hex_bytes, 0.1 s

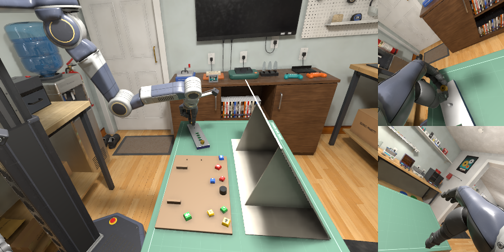R -226 221 105, 56 77 -32, 67 -64 -38, 96, tips 15 -12 123, 21 106 124, 4 106 125, -13 107 122, -28 104 102. L -14 436 808, 0 100 0, 24 0 -97, 11, tips 15 -33 124, 24 -59 126, 7 -59 126, -9 -40 66, -21 -39 59. Base. Camera 471, -4 49 87, 100 7 0

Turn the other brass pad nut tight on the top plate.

80080080080080080000080080080080080080080080080080080080080080080080D7FF8068037FF8E1FFF8027DA7EC8028107F38008117F280080080080D8007F3800800800
